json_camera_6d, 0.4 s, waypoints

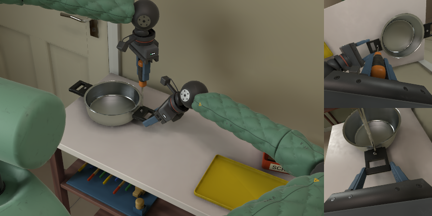R -32 31 1444, -63 34 70, 49 -53 70, 66. L -61 -110 1366, -5 78 62, -50 -56 66, 28. Base. Camera 972, 4 -78 -62
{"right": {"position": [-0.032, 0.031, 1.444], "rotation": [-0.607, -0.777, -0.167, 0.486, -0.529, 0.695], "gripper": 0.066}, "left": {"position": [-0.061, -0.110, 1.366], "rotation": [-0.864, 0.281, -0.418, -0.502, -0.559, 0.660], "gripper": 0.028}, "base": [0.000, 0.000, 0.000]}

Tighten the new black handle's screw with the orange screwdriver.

{"right": {"position": [-0.032, 0.031, 1.444], "rotation": [-0.608, -0.776, -0.166, 0.486, -0.530, 0.695], "gripper": 0.056}, "left": {"position": [-0.060, -0.104, 1.367], "rotation": [-0.926, -0.264, 0.270, 0.375, -0.565, 0.734], "gripper": 0.000}, "base": [0.000, 0.000, 0.000]}
